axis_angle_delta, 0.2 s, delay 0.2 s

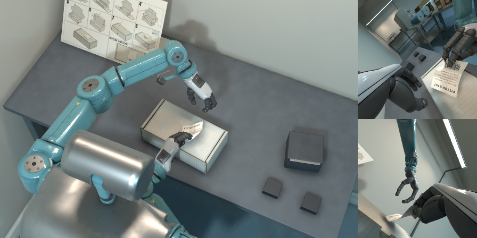R 484 -12 937, 88 -21 -42, 41 -10 91, 0, tips 14 50 120, 21 53 125, 4 53 124. L 606 2 964, 0 0 -100, 4 100 0, 30, tips 15 -24 124, 21 -69 125, 4 -70 125. Base. Camera -263 -436 2454, 45 27 -85, 50 -87 -1

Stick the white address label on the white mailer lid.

right position: 1.0 2.0 -0.9; rotation: -0.01 0.00 -1.00 5.0; gripper: 0.0; thumb: 0.0 0.1 0.0; index: 0.0 -0.1 0.0; middle: 0.0 0.0 0.0
left position: 0.0 0.0 0.0; gripper: 3.0; thumb: 0.0 0.0 0.0; index: 0.0 0.0 0.0; middle: 0.0 0.0 0.0
base: 0.0 0.0 0.0
